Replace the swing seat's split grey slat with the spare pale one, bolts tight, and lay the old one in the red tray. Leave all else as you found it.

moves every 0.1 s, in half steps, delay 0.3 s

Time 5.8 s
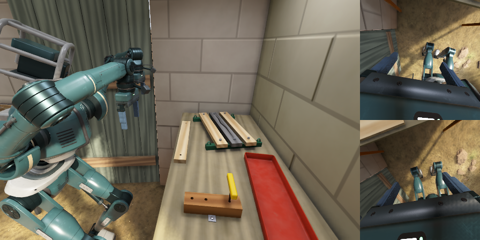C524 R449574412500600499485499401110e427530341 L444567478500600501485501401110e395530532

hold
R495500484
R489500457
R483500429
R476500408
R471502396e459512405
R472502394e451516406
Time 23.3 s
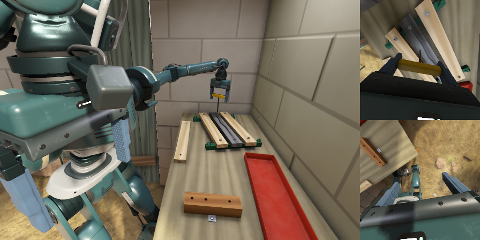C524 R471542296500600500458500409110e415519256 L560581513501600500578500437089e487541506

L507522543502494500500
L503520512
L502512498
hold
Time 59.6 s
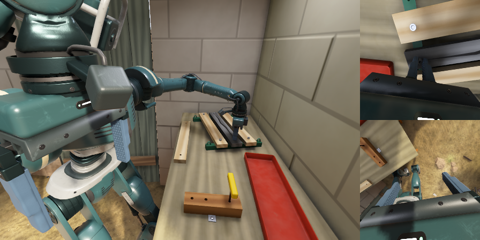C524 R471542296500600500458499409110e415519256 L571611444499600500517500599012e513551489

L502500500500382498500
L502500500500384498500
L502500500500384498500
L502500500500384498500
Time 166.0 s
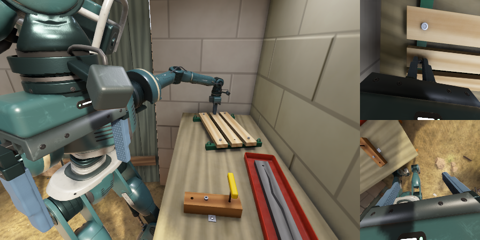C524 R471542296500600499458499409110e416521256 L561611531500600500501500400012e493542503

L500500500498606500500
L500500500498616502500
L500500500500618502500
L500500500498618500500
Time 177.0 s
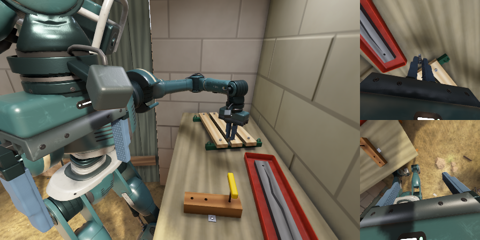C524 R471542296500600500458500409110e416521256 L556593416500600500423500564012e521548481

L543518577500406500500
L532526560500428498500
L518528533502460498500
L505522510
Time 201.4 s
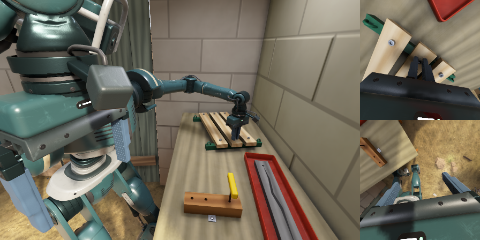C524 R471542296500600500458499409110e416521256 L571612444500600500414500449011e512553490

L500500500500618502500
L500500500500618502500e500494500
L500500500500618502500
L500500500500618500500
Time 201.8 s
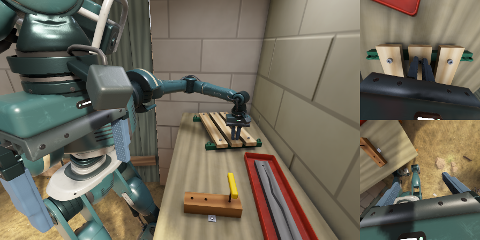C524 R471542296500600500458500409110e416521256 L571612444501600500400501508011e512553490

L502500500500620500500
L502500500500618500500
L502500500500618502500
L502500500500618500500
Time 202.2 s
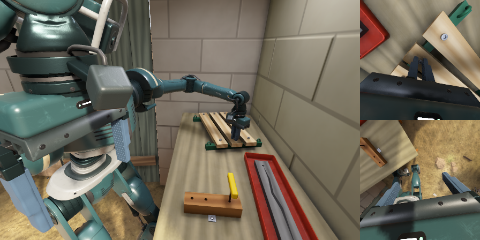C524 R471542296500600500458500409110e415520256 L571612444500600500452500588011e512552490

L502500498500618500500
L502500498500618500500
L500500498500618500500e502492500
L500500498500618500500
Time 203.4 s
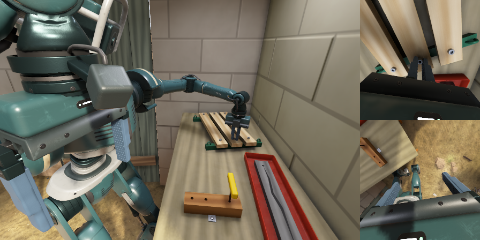C524 R471542296500600499458499409110e416520256 L571612444500600500585500447011e512552490

L500500498500620502500e500496500
L500500498500618502500
L500500500500598500500
L500500500500556500500
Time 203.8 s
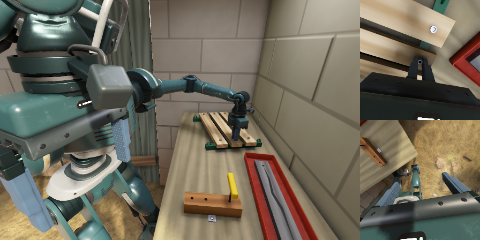C524 R471542296500600499458499409110e416520256 L571612444500600500514500401011e512552490

hold
hold
L500500500500500500510
hold
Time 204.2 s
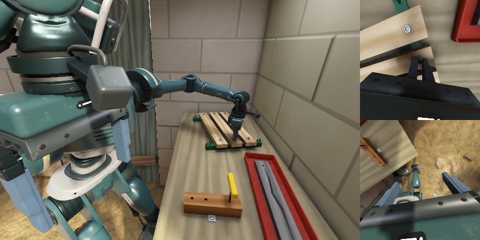C524 R471542296500600500458499409110e415520256 L571612444500600500458500409011e512552490

hold
hold
hold
hold
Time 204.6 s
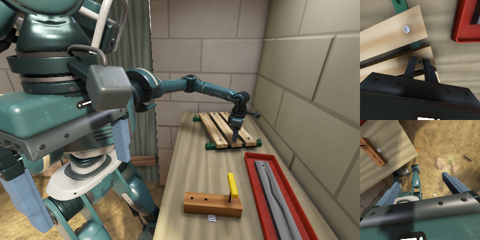C524 R471542296500600500458500409110e415520256 L571612444500600500458500409021e512552490

L500488500
L498476498500498500540
L495466484500498500540
L488464465500496500540
L479466434500494500540
L471468408500490500540
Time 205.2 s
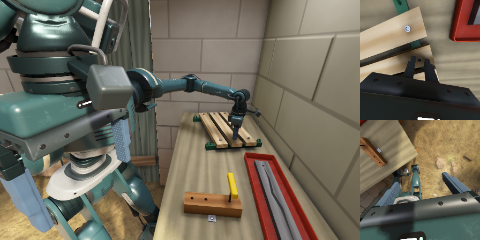C524 R471542296500600500458499409110e415520256 L570609443500600500458500409027e512551490

L466470391500488500540e541498455
L462472387500488500540e546494445
L460472385500488500540
L462472383498488500533
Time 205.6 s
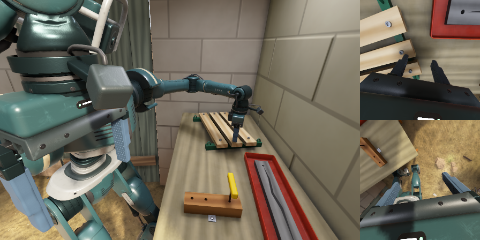C524 R471542296500600499458499409110e416520256 L565601428500600500464500407063e517551486

L462472383498488500500
L462472385500488500500
L460472385500488500500
L462472385498488500500
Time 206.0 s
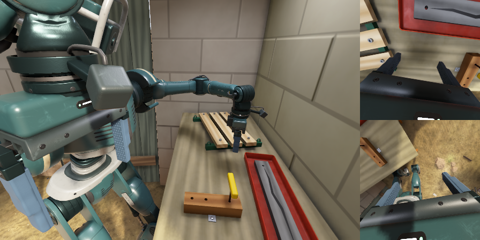C524 R471542296500600499458499409110e416521256 L557595403500600500472500404099e526550472

L462474385498488500500
L462474385500488500500
L462476389500488500500
L465484399498490500500
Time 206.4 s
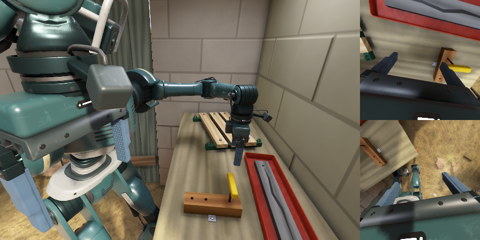C524 R471542296500600499458499409110e416521256 L550590381501600500480500402110e535549452

L475504426498492500500
L485526455
L493532479
L498524494
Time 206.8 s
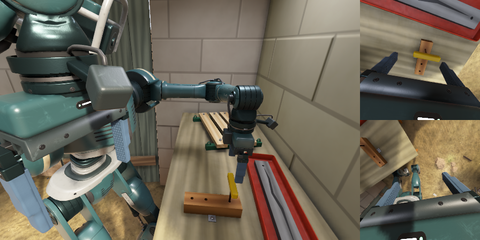C524 R471542296500600499458499409110e416521256 L541585355500600500489500401110e537547429

hold
hold
hold
hold
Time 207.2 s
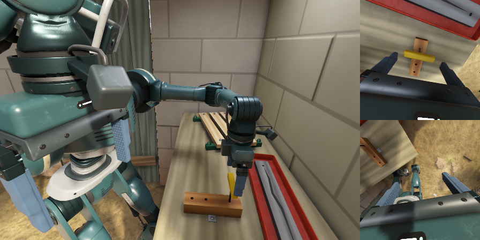C524 R471542296500600499458499409110e416521256 L540591351500600500490500400110e537549424

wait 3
L500522502
L500542502498500502500
L500554502
L502554502
L500542500500502500500
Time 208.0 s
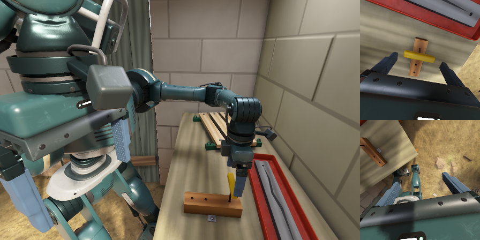C524 R471542296500600500458500409110e416521256 L540592351500600500490500401110e537550424

L500526500
L500512500
hold
hold
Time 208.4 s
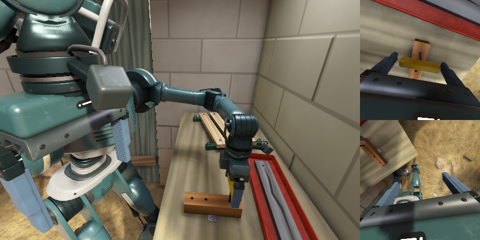C524 R471542296500600500458500409110e416521256 L540602351499600499490499401110e536555426

L500500500500500500460
L500500500500500500460
L500500500500500500460
L500500500500500500460
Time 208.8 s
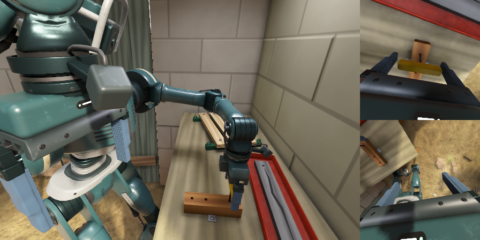C524 R471542296500600500458500409110e416521256 L540605351499600499489499401110e536556426

L500500500500500500460
L500500500500500500490
L500500500500500500490
L500500500500500500490
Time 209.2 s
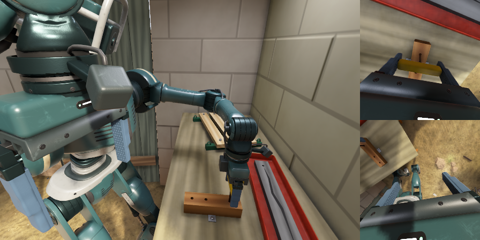C524 R471542296500600500458499409110e416521256 L540605351499600499489499401089e536556426

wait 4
L500482500
L500462500
L500446500
L502442504500494500500
L504446526500472500500
L508456557500446500500e504474552
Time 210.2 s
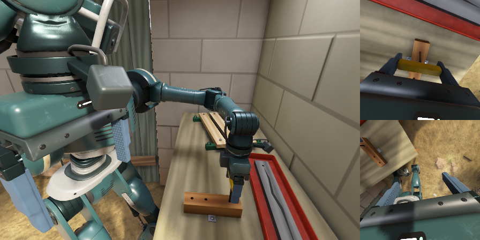C524 R471542296500600500458499409110e416521256 L540599351499600499489499401089e536554426

L512472585502420502500
L515486599502402502500
L514492607500394500500
L514494609500392500500
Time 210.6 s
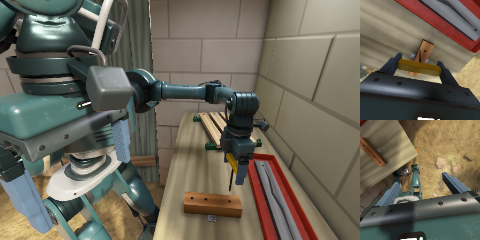C524 R471542296500600500458500409110e416521256 L541589360500600499517499402089e537549431

L514496607502394502500
L514496607502396502500
L514494609502394500500
L514494609502392500500
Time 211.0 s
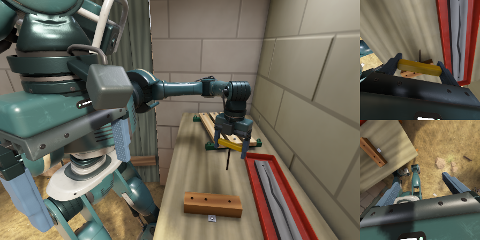C524 R471542296500600500458500409110e416521256 L544587383500600499582499442089e535548453

L514494607502392500500e448488586
L514494607502394500500
L514492607500394500500
L514494609500394500500
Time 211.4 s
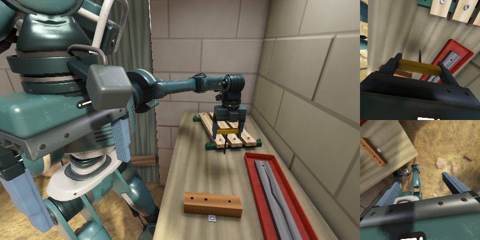C524 R471542296500600500458500409110e416521256 L547586406500600499598500519089e526548473

L514494607502394500500
L514494609502394500500
L514494609502394500500
L514494607502394500500
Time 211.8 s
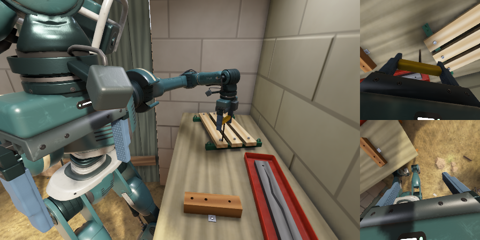C524 R471542296500600500458500409110e416521256 L550585430500600499556501583089e513546490

L516494609502394500500
L514494609502394500500
L514494607502394498500
L514494607502394498500
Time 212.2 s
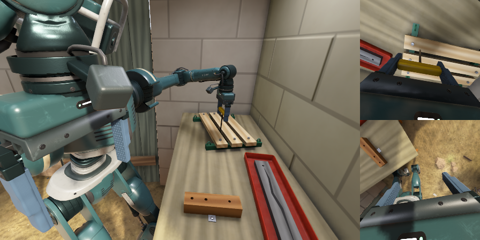C524 R471542296500600500458500409110e416520256 L553584453500600499479501598089e500545499

L514494607502396500500
L514494609502394500500
L514494609502394498500e487502507
L512494609502394498500e494504504
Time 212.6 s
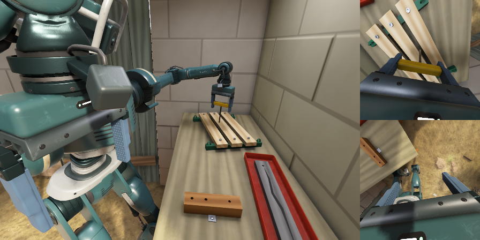C524 R471542296500600500458500409110e416520256 L556582476500600499416500554089e490544504

L514494607502394498500e504502500
L514494607502394500500e512502495
L515494605502394500500
L515496603504398498500
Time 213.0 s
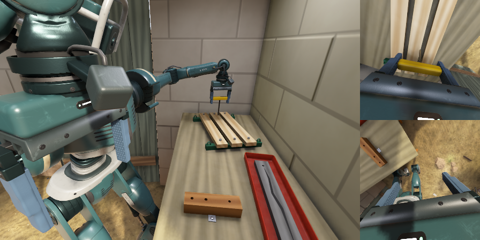C524 R471542296500600500458500409110e416521256 L559581500500600499403500477089e487544506

L514506591504410498500
L511516571502430498500
L507520541502460500500
L503518512502488500500
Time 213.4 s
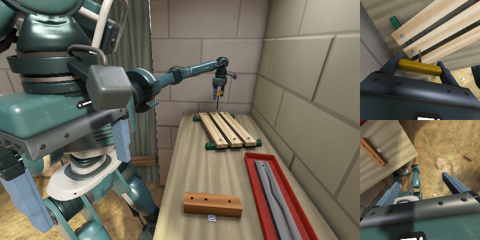C524 R471542296500600500458500409110e416520256 L562580523500600500446500416089e492544504

L502512500
L500504498
hold
hold
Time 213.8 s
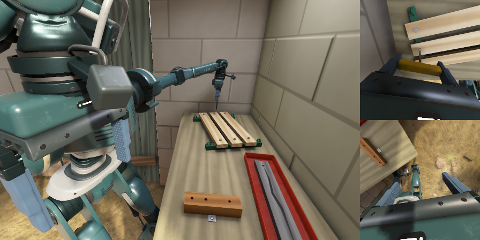C524 R471542296500600500458500409110e416520256 L563584530500600500469500405089e496544502

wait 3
L490512499506500496500
L478524498512500495500
L478524494514500495500
L491518491512500495500
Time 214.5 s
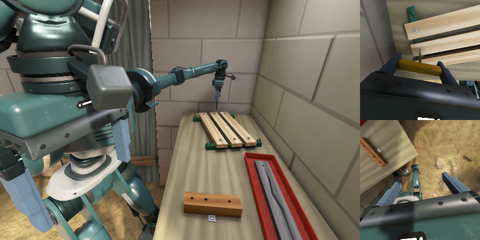C524 R471542296500600500458499409110e416520256 L563585530500600501469501405089e495544502

L499514492
L500512498
L500508498
L498504496
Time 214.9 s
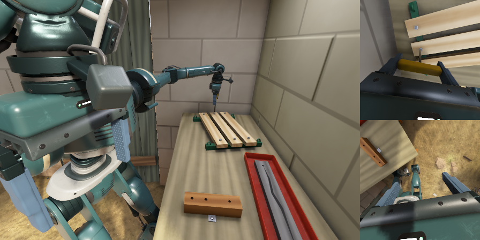C524 R471542296500600500458499409110e416520256 L560590529504599511469512406089e486543506

L498502496
L498500496498500500500
L500500498492500503500
L502500502486504505500
